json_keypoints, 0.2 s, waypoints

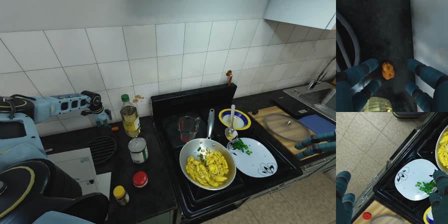R 525 -217 319, 0 0 -100, 0 100 0, 112, tips 19 -66 131, 19 66 131, -19 66 131, -19 -66 131. L 407 663 84, 20 17 -97, 74 62 26, 40, tips 19 28 131, 19 -28 131, -19 -29 131, -19 28 131. Base. Head 33 41. Camera 124 48 666, 63 41 -66, 54 -84 0
{"right": {"points": [525.5, -216.5, 438.6, 525.4, -282.5, 318.6, 525.4, -150.8, 318.5], "thumb": [18.6, -65.9, 131.1], "index": [18.6, 65.7, 131.2], "middle": [-18.6, 65.7, 131.2], "ring": [-18.6, -65.7, 131.2]}, "left": {"points": [382.6, 643.5, 200.3, 428.9, 681.9, 92.3, 384.7, 644.9, 76.7], "thumb": [18.6, 28.2, 131.3], "index": [18.6, -27.7, 131.4], "middle": [-18.6, -28.7, 131.0], "ring": [-18.6, 28.1, 131.2]}, "base": [0.0, 0.0, 0.000], "head": [0.576, 0.714]}

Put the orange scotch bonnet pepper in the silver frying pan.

{"right": {"points": [525.3, -216.7, 438.6, 525.4, -282.5, 318.6, 525.3, -150.8, 318.6]}, "left": {"points": [388.6, 644.2, 192.5, 429.1, 680.6, 81.4, 385.6, 640.9, 68.9], "index": [18.6, -28.2, 131.4], "middle": [-18.6, -27.7, 131.0], "ring": [-18.6, 28.1, 131.3]}, "head": [0.574, 0.714]}
